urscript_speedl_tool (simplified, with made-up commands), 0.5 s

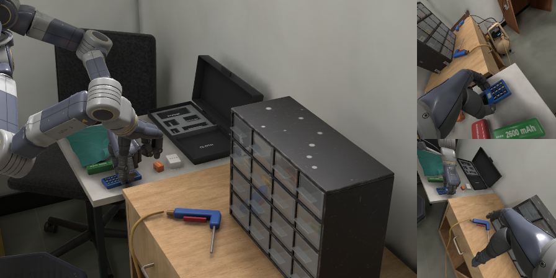R -159 771 1308, 0 100 0, 52 0 86, 96, tips 15 -12 123, 23 106 124, 6 106 125, -10 40 66, -22 39 60. L -245 996 1628, 0 100 0, -51 0 86, 40, tips 15 -19 124, 24 -74 125, 6 -74 125, -10 -40 65, -22 -39 58. Base. Camera 996, 0 48 88, 100 0 0

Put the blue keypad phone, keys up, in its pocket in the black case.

right: speedl(in_tool([0.000, 0.000, 0.000, 0.00, 0.00, 0.00]), a=5)
right: rq_move(0)
right: set_thumb([0.000, 0.000, 0.000])
right: set_index([0.000, 0.000, 0.000])
right: set_middle([0.000, 0.000, 0.000])
right: set_ring([0.000, 0.000, 0.000])
right: set_little([0.000, 0.000, 0.000])
left: speedl(in_tool([-0.008, 0.006, -0.064, 0.00, 0.00, 0.00]), a=5)
left: rq_move(190)
left: set_thumb([0.001, -0.004, -0.001])
left: set_index([-0.001, 0.007, -0.003])
left: set_middle([0.000, 0.007, -0.001])
left: set_ring([0.000, 0.000, -0.009])
left: set_little([0.002, -0.002, -0.007])
set_base([0.000, 0.000, 0.000])
